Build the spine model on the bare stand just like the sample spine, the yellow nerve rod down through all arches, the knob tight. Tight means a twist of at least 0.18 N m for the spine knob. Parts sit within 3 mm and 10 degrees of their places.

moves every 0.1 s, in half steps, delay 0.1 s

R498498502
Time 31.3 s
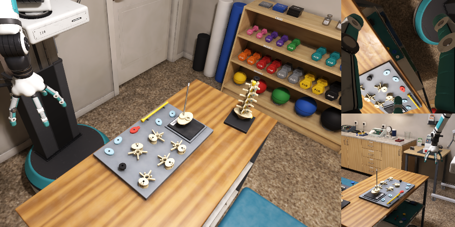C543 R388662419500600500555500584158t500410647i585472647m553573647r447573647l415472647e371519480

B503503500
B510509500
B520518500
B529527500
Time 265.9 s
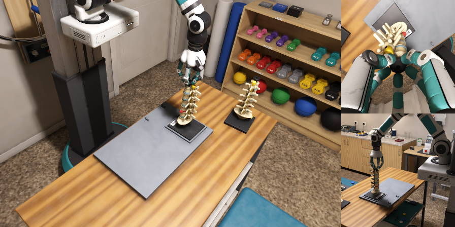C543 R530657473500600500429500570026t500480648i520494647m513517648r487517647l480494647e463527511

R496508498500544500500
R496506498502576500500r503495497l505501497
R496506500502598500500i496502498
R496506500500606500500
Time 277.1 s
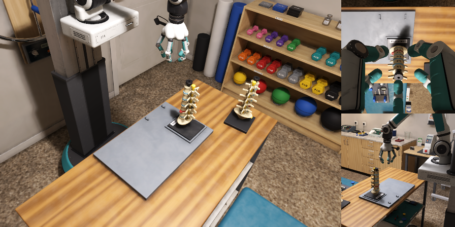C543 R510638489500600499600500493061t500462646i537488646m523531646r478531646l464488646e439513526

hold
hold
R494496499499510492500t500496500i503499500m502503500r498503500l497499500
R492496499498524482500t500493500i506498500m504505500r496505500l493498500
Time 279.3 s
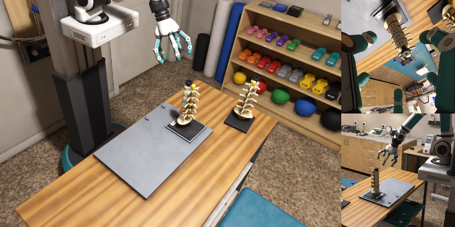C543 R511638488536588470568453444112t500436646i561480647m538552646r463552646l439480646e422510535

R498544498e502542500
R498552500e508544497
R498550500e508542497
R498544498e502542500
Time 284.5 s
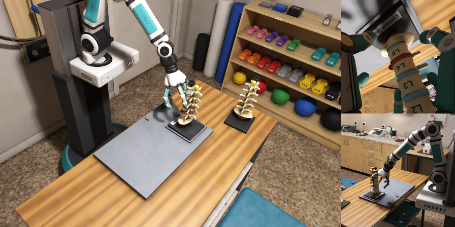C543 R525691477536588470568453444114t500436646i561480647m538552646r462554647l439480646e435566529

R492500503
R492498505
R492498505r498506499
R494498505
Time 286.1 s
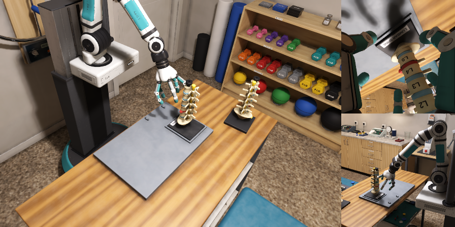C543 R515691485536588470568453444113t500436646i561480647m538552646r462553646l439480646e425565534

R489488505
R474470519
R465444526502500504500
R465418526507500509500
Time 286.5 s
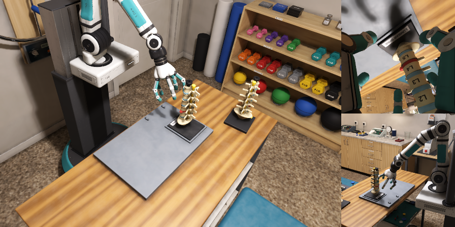C543 R512687488536588470568453444113t500436646i561480647m538552646r462553646l439480646e421564536

R472400519514500515500
R483390512518500520500
R493386507521500524500
R496386502519500524500
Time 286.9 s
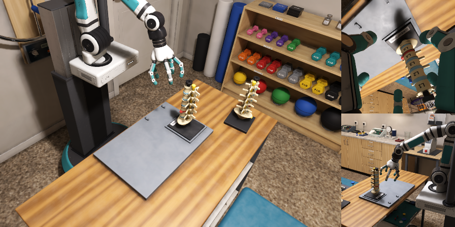C543 R506666492526594479573467440113t500436646i561480647m538552646r462553646l439480646e406565542

R496398500517500522500
R496418500514500519500
R498448500509500511500
R498476498505502506500
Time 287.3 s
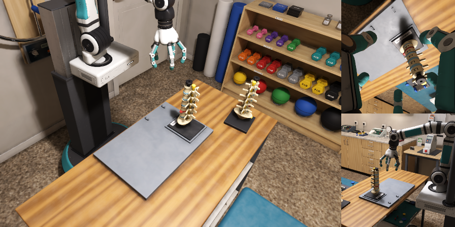C543 R505646493512599490576484437113t500436646i561480647m538552646r462553646l439480646e407565542

hold
hold
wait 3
R500500498
hold
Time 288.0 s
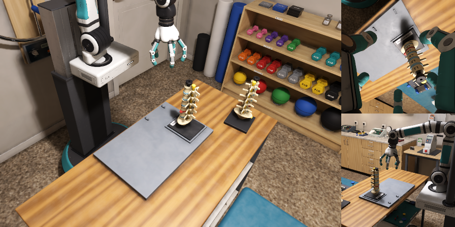C543 R505645493511599491576486437113t500436646i561480647m538552646r462553646l439480646e408565542

hold
hold
hold
hold
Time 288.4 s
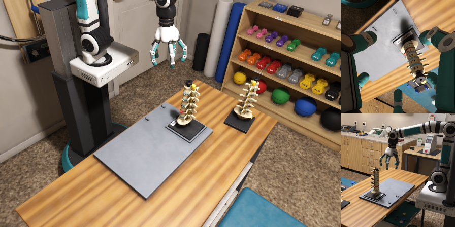C543 R506645493511599491576486437113t500436646i561480647m538552646r462553646l439480646e408565541

hold
hold
hold
hold
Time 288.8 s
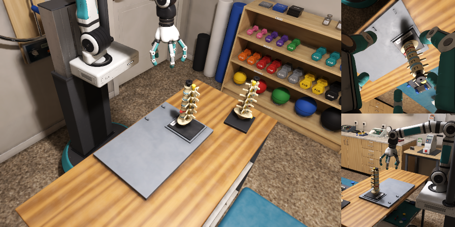C543 R506645493511599491576486437113t500436646i561480647m538552646r462553646l439480646e408565542

done
